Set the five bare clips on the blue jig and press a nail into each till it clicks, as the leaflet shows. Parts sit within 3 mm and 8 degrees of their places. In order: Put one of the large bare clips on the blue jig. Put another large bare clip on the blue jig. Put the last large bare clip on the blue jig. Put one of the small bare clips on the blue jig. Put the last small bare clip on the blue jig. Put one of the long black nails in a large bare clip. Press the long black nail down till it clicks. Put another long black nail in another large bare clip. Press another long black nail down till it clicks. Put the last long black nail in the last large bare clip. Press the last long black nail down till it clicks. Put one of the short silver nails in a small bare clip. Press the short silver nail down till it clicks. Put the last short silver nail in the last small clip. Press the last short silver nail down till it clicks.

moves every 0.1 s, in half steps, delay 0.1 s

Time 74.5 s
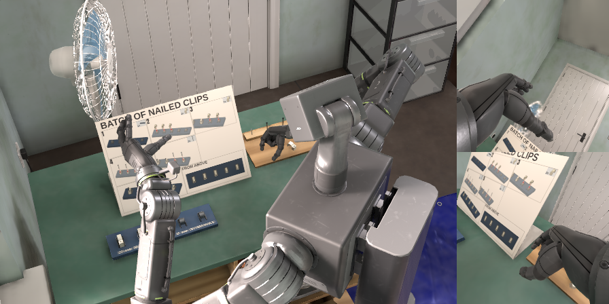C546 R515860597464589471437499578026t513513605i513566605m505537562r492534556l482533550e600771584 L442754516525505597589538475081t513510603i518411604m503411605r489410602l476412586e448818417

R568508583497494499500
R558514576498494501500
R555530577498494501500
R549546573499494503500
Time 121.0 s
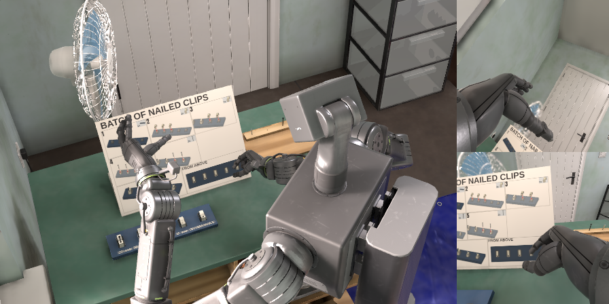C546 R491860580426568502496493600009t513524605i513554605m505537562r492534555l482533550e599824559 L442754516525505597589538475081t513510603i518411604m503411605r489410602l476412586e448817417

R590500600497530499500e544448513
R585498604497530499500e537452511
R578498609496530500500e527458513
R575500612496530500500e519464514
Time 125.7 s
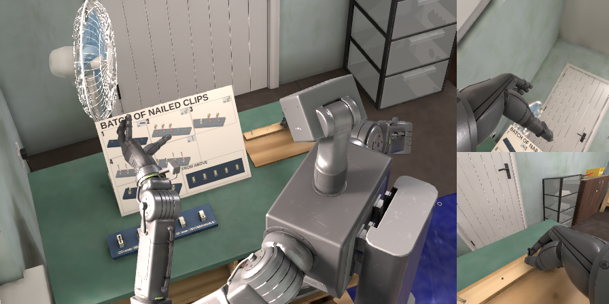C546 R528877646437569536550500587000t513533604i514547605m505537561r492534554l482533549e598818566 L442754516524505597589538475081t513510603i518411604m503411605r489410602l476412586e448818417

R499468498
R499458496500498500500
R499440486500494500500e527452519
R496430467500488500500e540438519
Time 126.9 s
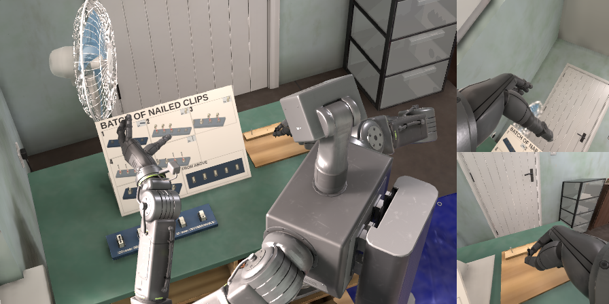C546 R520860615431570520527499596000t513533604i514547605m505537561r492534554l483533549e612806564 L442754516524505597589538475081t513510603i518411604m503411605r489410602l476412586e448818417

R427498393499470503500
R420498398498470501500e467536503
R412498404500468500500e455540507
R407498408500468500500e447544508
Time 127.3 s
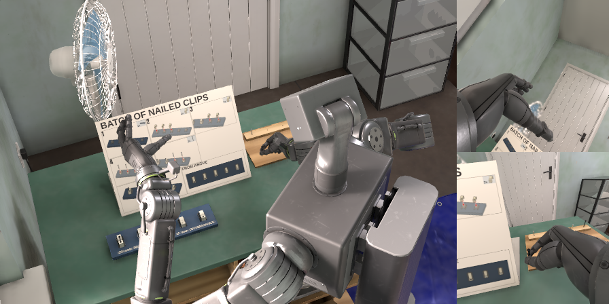C546 R507860595428569507510500599000t513533604i514547605m505537561r492534554l483533549e609811563 L442754516524505597589538475081t513510603i518411604m503411605r489410602l476412586e448818417

R402498412500468500500e439550505
R401498415500468500500e432552503
R399498420498468501500
R395498421498466501500
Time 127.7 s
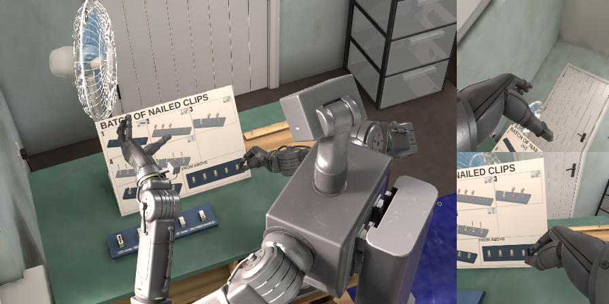C546 R491860580428569495492499600000t513533604i514547605m505537561r492534554l483533549e599820563 L442754516524505597589538476081t513510603i518411604m503411605r489410602l476412586e448817417

R392498425498466501500
R391498427501468502500e405540499
R389496428501470502500t499502500
R389496428500470500500
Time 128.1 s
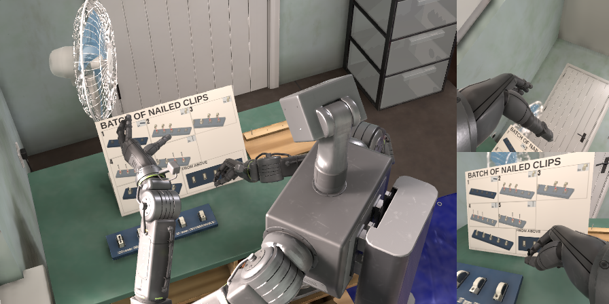C546 R472861566431569481473500596000t513533604i514547605m505537561r492534554l483533549e584829562 L442754516524505597589538476081t513510603i518411604m503411605r489410602l476412586e448818417

R389496428500470500500
R389496428500470500500t500501499
R389496428500470500500t501501499e390510490
R389496428500472500500e390502488
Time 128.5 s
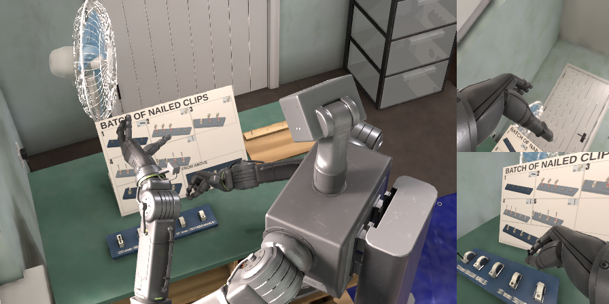C546 R453861554435569469457500590000t512534605i514547605m505537561r492534554l483533549e566834561 L442754516524505597589538476081t513510603i518411604m503411605r489410602l476412586e448818417

R392498429501474502500e390496484
R393500431501476502500
R401504436500478500500
R414512442500482500500
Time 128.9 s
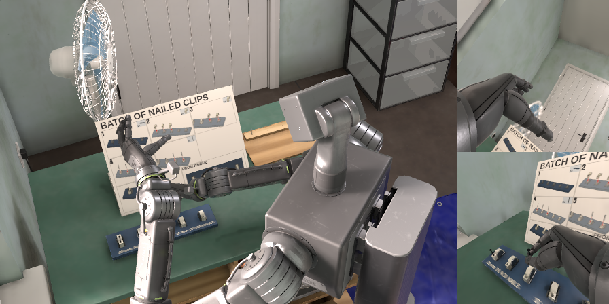C546 R434861541441569459443500582000t513534604i514547605m505537561r492534554l483533549e547834558 L442754516524505597589538476081t513510603i518411604m503411605r489410602l476412586e448818417

R440522457500486500500
R464532474
R485530489
R496524495
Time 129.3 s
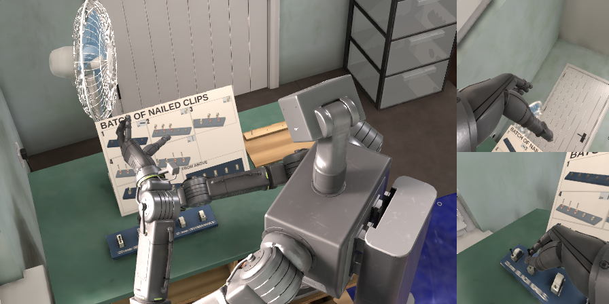C546 R421865533445569454436500577000t513534604i514547605m505537561r492534554l483533549e535833552 L442755515524505597589538476081t513510603i518411604m503411605r489410602l476412586e448818417

hold
hold
R500500500
hold
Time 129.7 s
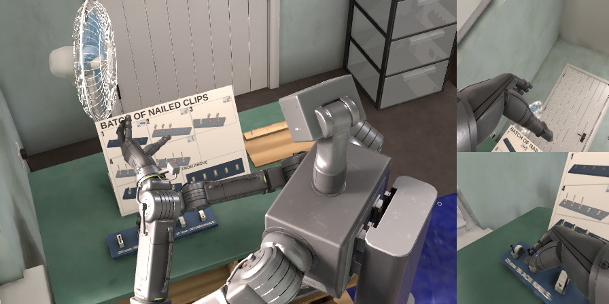C546 R421868533445569453435500576000t513534604i514547605m505537561r492534554l483533549e534834551 L442754516524505597589538476081t513510603i518411604m503411605r489410602l476412586e448818417

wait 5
R503500501
hold
hold
R503498501
hold
hold
R502502499
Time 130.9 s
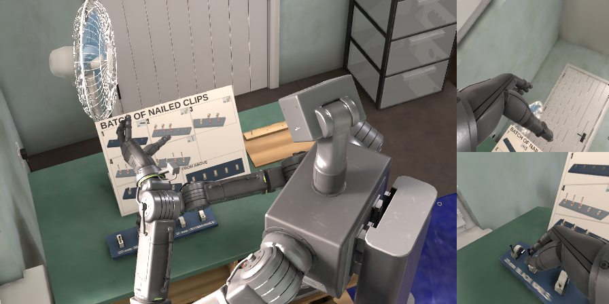C546 R421868533445569454436500576000t513534604i514547605m505537561r492534554l483533549e534834551 L442754516524505597589538476081t513510603i518411604m503411605r489410602l476412586e448818417

R502506499
R502508499
R502508499
R503510501
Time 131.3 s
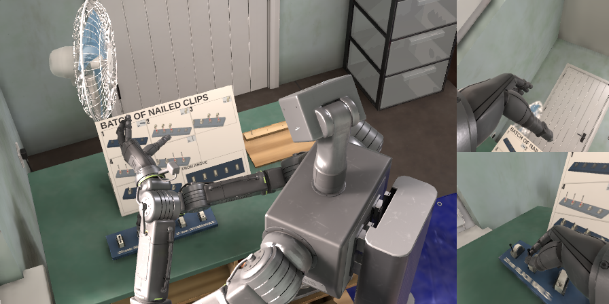C546 R421870533445569454436500576000t513534604i514547605m505537561r492534554l483533549e534834550 L442754516524505597589538476081t513510603i518411604m503411605r489410602l476412586e448818417

R503510501
R503510501
R502510499
hold
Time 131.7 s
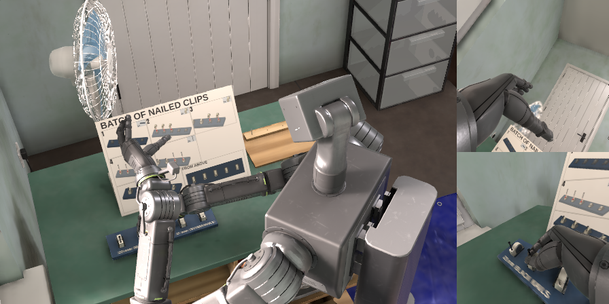C546 R421872533445569454436500576000t513534604i514547605m505537561r492534554l483533549e534834550 L442754516524505597589538476081t513510603i518411604m503411605r489410602l476412586e448818417

hold
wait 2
R502500499
R502502499t501500500i500499500
Rt500499500i500501500
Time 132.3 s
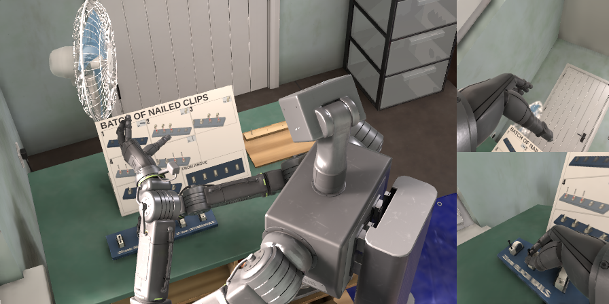C546 R421872533445569454436500576000t513534604i514547605m505537561r492534554l483533549e534835549 L442754516524505597589538476081t513510603i518411604m503411605r489410602l476412586e448818417

Rt500498500i500502500
Rt500497500i500503500
Rt500496500i500504500
Rt500493500i499505500m500500501r500500501l500500501
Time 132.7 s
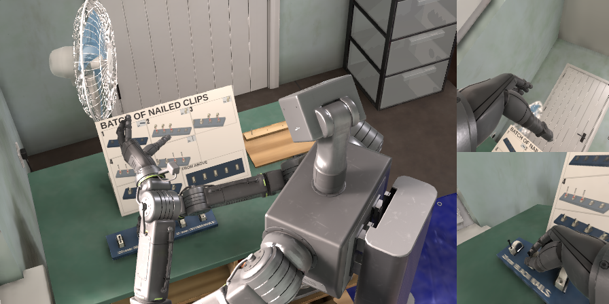C546 R421873533445569454436500576000t513531604i514549605m505537561r492534554l483533549e534835549 L442754516524505597589538476081t513510603i518411604m503411605r489410602l476412586e448818417

hold
Ri499503500
Rt500498500
hold
hold
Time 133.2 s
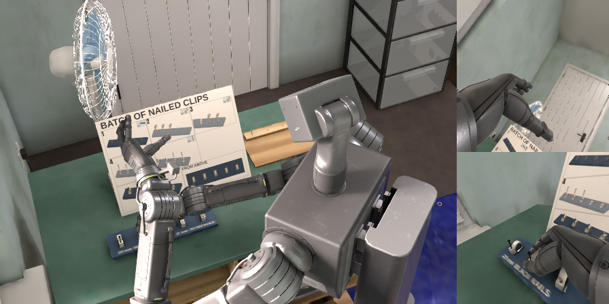C546 R421873533445569454436500576008t513525604i513554605m506537562r492534555l482533550e534835549 L442754516524505597589538476081t513510603i518411604m503411605r489410602l476412586e448818417

hold
R502488499501500504500
R502478499504500505500e501498508
R506470498509500507500
R509470494513500510500
R513480490513500512500
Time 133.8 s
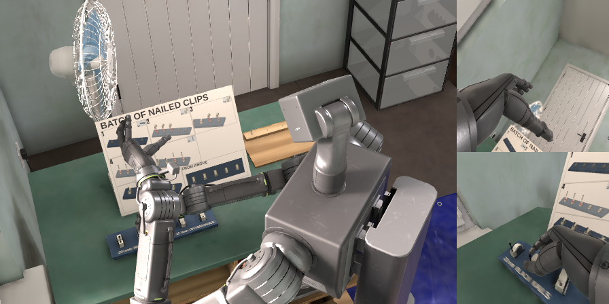C546 R421870533443569455436497576008t513525604i513554605m506537562r492534555l482533550e535835550 L442755516524505597589538476081t513510603i518411604m503411605r489410602l476412586e448818417

R517488484514500514500
R516496485511500511500
R513502488509500507500
R509510494
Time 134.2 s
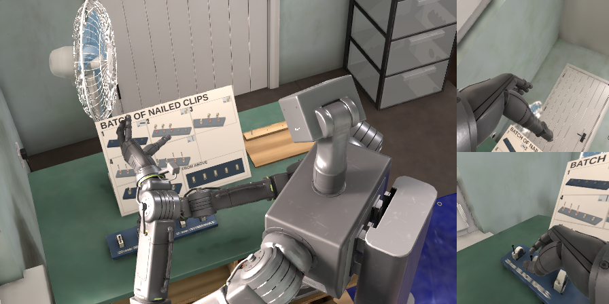C546 R423867531438568461436486576008t513525604i513554605m506537562r492534555l482533550e538838548 L442754516524505597589538475081t513510603i518411604m503411605r489410602l476412586e448818417

R505514496
R502518499
R502518499i500501501
R502518499
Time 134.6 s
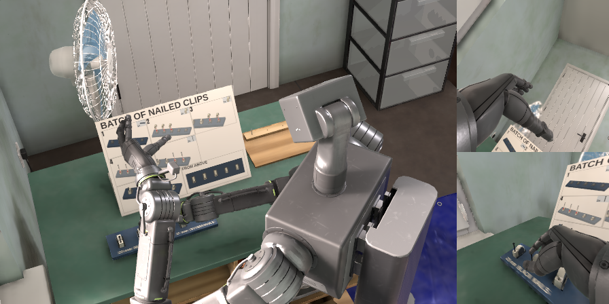C546 R423868530437568462436483575008t513525604i513553605m506537562r492534555l482533550e539839546 L442754515524505597589538476081t513510603i518411604m503411605r489410602l476412586e448818417

Ri498502501
hold
Ri498501500
R503508501
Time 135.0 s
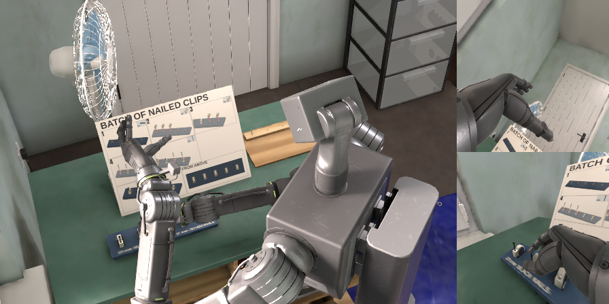C546 R423869530437568463437482575008t513525604i514554605m506537562r492534555l482533550e539839545 L442754515524505597589538476081t513510603i518411604m503411605r489410602l476412586e448818417

R503500501
R500490500i497501500
R500480500
R502480499
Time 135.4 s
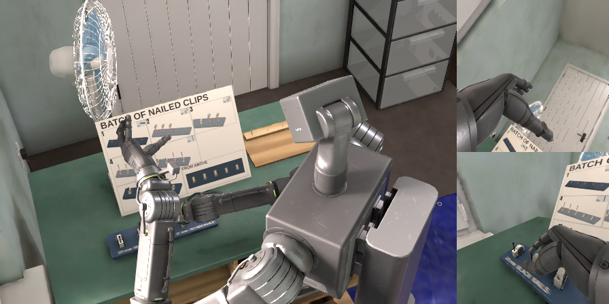C546 R424869530437568463437483575008t513525604i513554605m506537562r492534555l482533550e540839546 L442755516524505597589538476081t513510603i518411604m503411605r489410602l476412586e448818417

Ri500499500
hold
hold
R502500499
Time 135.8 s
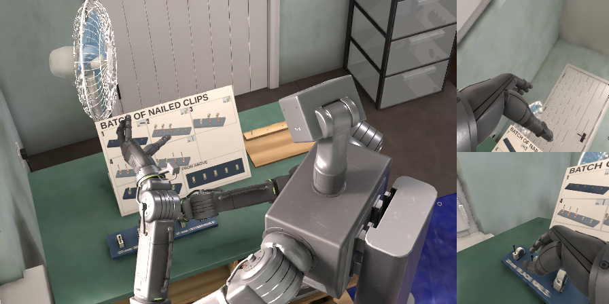C546 R424866530438568462436483575008t513525604i513555605m506537562r492534555l482533550e539838547 L442754515524505597589538476081t513510603i518411604m503411605r489410602l476412586e448818417

R502498499
R502488499
R505476502500502500500e501494513
R526468517498506501500e519496520
R551468536498512501500e543500528
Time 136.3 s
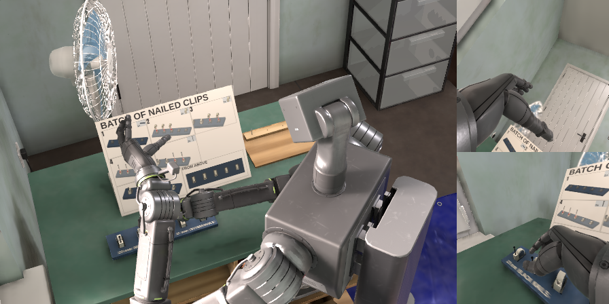C546 R424865530437568463437483576008t513525604i513554605m506537562r492534555l482533550e539838547 L442754516524505597589538476081t513510603i518411604m503411605r489410602l476412586e448818417

R578476555498518501500e572504529
R595486565497522499500e589502529
R605494574497524499500
R608498575497524499500
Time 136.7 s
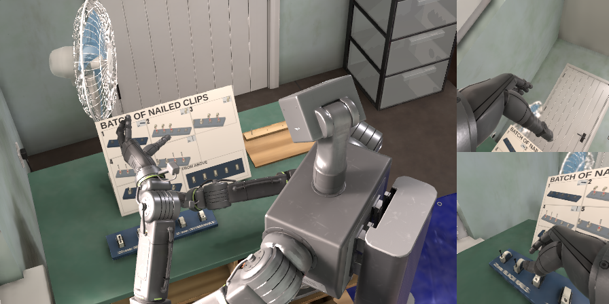C546 R435860539434568468444484581008t513525604i513554605m506537562r492534555l482533550e550838552 L442754516525505597589538475081t513510603i518411604m503411605r489410602l476412586e448818417

R608500575497526499500
R608500575497528499500e599486516
R610500576497528499500e597480517
R610500576497530499500e597474515
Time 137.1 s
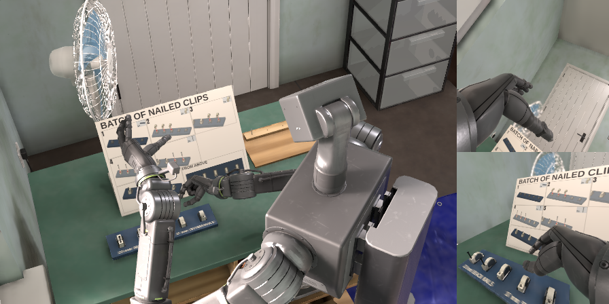C546 R456860554430568478459487590008t513525604i513554605m506537562r492534555l482533550e573836557 L442754516525505597589538475081t513510603i518411604m503411605r489410602l476412586e448818417

R608500577497530499500e592470510
R607500578497530499500e588464506
R607500578497532499500e586460504
R607502578497532499500e581458502
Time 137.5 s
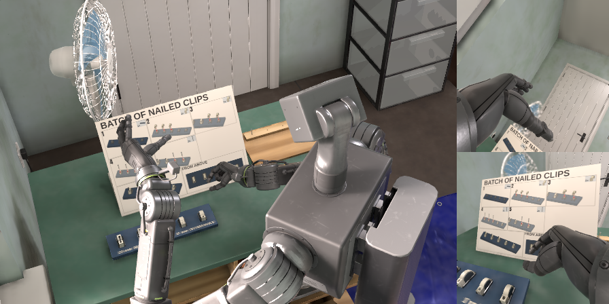C546 R473860567428568488473489596008t513525604i513554605m506537562r492534555l482533550e586832558 L442754516525505597589538475081t513510603i518411604m503411605r489410602l476412586e448818417

R606502581498532501500e576456502
R602500582498532501500e571454500
R601500585497532499500e565452500
R601500585496534500500e559454498
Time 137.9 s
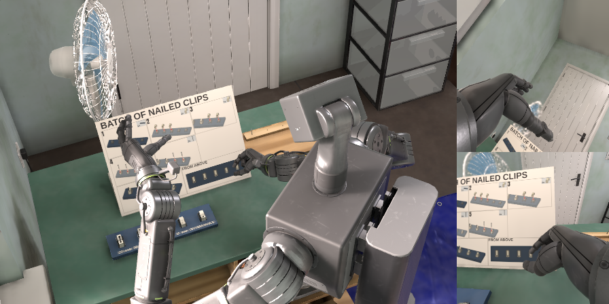C546 R491860581427568500492491599008t513525604i513554605m506537562r492534555l482533550e600823559 L442754516525505597589538475081t513510603i518411604m503411605r489410602l476412586e448818417

R601500586496534500500e554456496
R600500587498534501500e546460492
R597500591498532501500e542462492
R595500591498532501500e535468490
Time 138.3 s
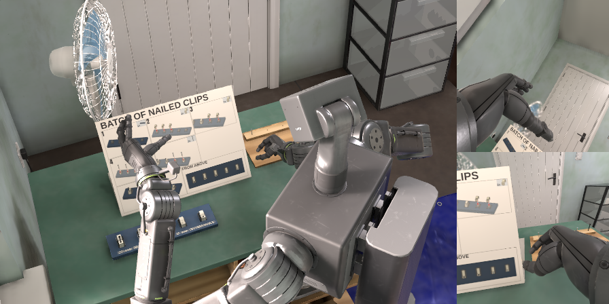C546 R508860597428568512511494599008t513525604i513554605m506537562r492534555l482533550e610815558 L442754516525505597589538475081t513510603i518411604m503411605r489410602l476412586e448818417

R593500592498532501500e529472491
R592498595498532501500e521476494
R591498597498532501500e516478498
R591500597498532501500e512482502
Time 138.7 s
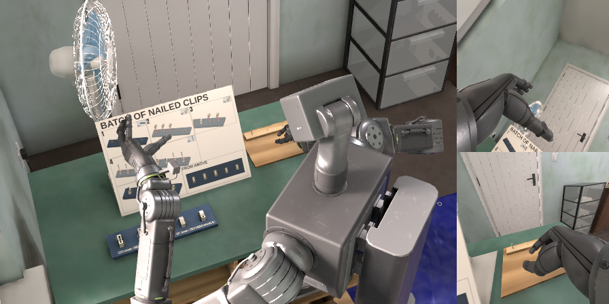C546 R524860613431568524529496596008t513525604i513554605m506537562r492534555l482533550e616809557 L442754516525505597589538475081t513510603i518411604m503411605r489410602l476412586e448817417

R589500598498532501500e506488504
R588500601498530501500e500504496
R586500601498528501500
R585506600498528501500
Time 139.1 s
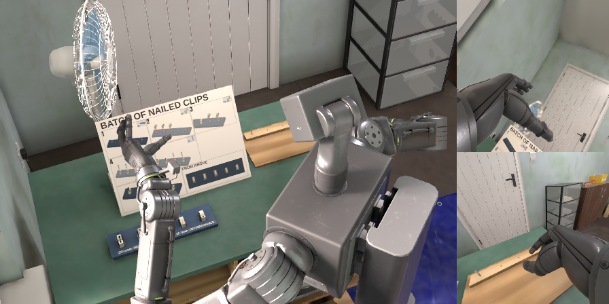C546 R540860631436568534545498589008t513525604i513554605m506537562r492534555l482533550e617806557 L442754516524505597589538475081t513510603i518411604m503411605r489410602l476412586e448818417

R577522594498526501500
R565538586498526501500e468518523
R541554565498522501500e457534522
R516564541500518500500e451544513
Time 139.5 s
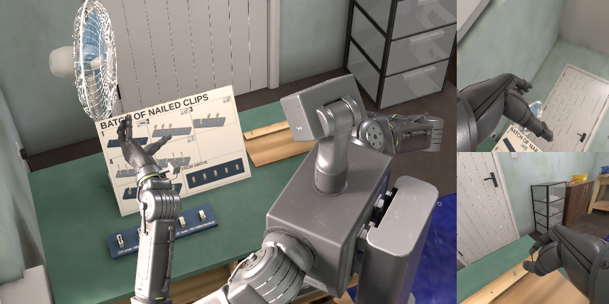C546 R553864649441568543558500581008t513525604i513554605m506537562r492534555l482533550e614809560 L442754516524505597589538475081t513510603i518411604m503411605r489410602l476412586e448817417

R499560520500510500500
R495546509
R496532501
R496522500
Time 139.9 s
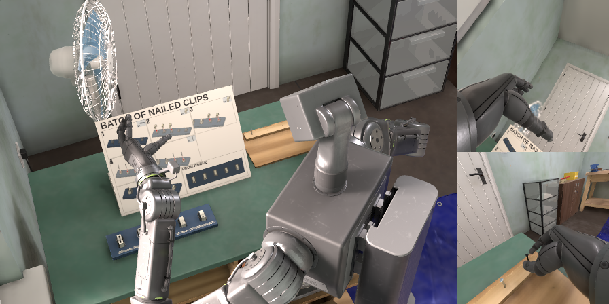C546 R555874655444568547564500577008t513525604i513554605m506537562r492534555l482533550e606815561 L442754516524505597589538475081t513510603i518411604m503411605r489410602l476412586e448817417

hold
R499504498
hold
hold
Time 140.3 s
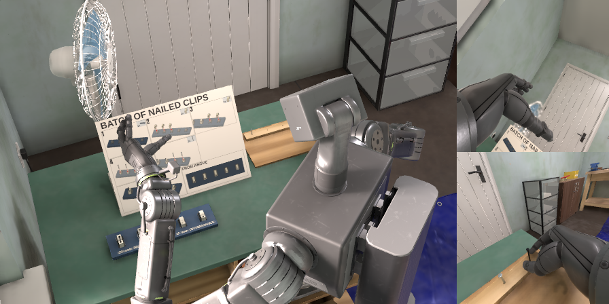C546 R554877655444568547564500577008t513525604i513554605m506537562r492534555l482533550e604818561 L442754516524505597589538475081t513510603i518411604m503411605r489410602l476412586e448817417

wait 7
Rt500504500i501495500
hold
Ri501494500
Rt500503500i500494500
Rt500503500i500495500
